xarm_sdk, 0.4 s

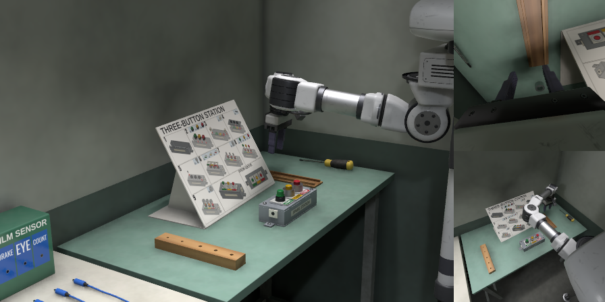R 799 -230 94, 10 2 -99, -5 100 1, 53. Camera -209 1552 675, 54 -80 -28, -83 -56 -1
arm.set_servo_cartesian([799.2, -230.0, 94.5, 179.3, 6.0, -177.0])
arm.set_gripper_position(408)

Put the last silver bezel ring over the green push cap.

arm.set_servo_cartesian([904.9, -226.0, 86.9, 179.8, 9.4, -154.8])
